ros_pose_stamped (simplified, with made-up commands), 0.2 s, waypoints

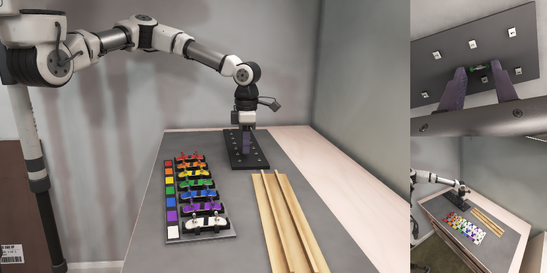R 746 105 46, 0 0 -100, -20 -98 0, 34. Base. Camera 500 -749 375, 13 94 -31, 99 -15 -2
pose: {position: {x: 0.7463, y: 0.1052, z: 0.0460}, orientation: {x: -0.995, y: 0.102, z: 0.000, w: 0.000}}
gripper: {position: 0.0345}
base: {forward: 0.0000, left: 0.0000, turn_left: 0.000}

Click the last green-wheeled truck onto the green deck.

pose: {position: {x: 0.7462, y: 0.1052, z: 0.0381}, orientation: {x: -0.995, y: 0.095, z: -0.003, w: 0.001}}
base: {forward: 0.0000, left: 0.0001, turn_left: 0.000}
